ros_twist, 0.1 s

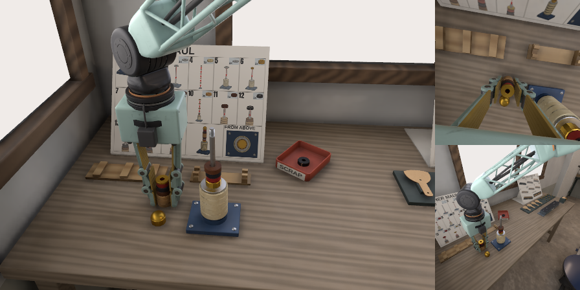R 699 811 26, 0 0 -100, -1 -100 0, 34. Camera 113 623 562, 83 9 -56, 10 -100 -2

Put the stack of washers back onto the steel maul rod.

twist: {linear: {x: -0.001, y: -0.001, z: 0.058}, angular: {x: 0.00, y: 0.00, z: 0.00}}
gripper: {position: 0.000}
